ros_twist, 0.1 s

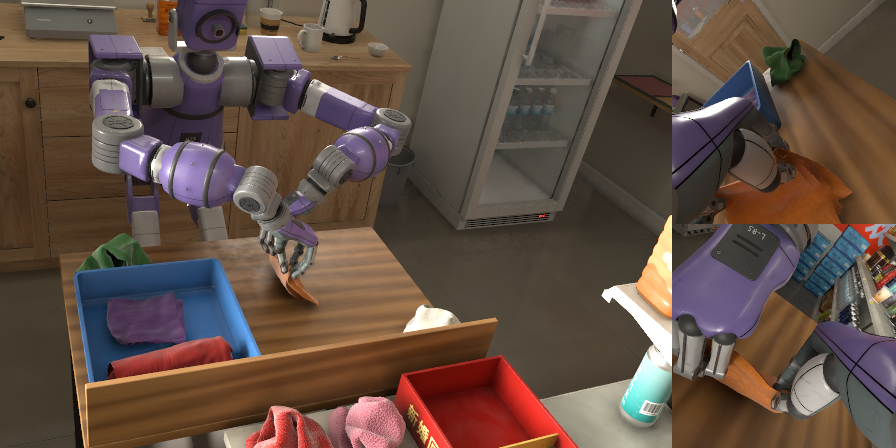R 569 89 97, 0 -3 -100, 1 100 -3, 0, tips 14 35 125, 19 50 125, 5 49 125, -13 47 121. L 469 93 77, 11 -3 -99, 1 100 -3, 0, tips 15 -41 123, 20 -57 125, 4 -55 125, -13 -51 122. Base. Camera 1634 -404 927, -75 41 -52, 39 91 16

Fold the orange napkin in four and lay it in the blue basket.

right_twist: {linear: {x: 0.039, y: 0.013, z: 0.086}, angular: {x: 0.08, y: 0.03, z: -0.01}}
right_gripper: {position: 0.000}
right_thumb: {thumb_x: 0.000, thumb_y: 0.000, thumb_z: 0.000}
right_index: {index_x: 0.000, index_y: 0.000, index_z: 0.000}
right_middle: {middle_x: 0.000, middle_y: 0.000, middle_z: 0.000}
right_ring: {ring_x: 0.000, ring_y: 0.000, ring_z: 0.000}
left_twist: {linear: {x: 0.033, y: -0.004, z: 0.083}, angular: {x: 0.03, y: 0.01, z: 0.00}}
left_gripper: {position: 0.000}
left_thumb: {thumb_x: 0.000, thumb_y: 0.000, thumb_z: 0.000}
left_index: {index_x: 0.000, index_y: 0.000, index_z: 0.000}
left_middle: {middle_x: 0.000, middle_y: 0.000, middle_z: 0.000}
left_ring: {ring_x: 0.000, ring_y: 0.000, ring_z: 0.000}
cmd_vel: {linear: {x: 0.000, y: 0.000}, angular: {z: 0.00}}
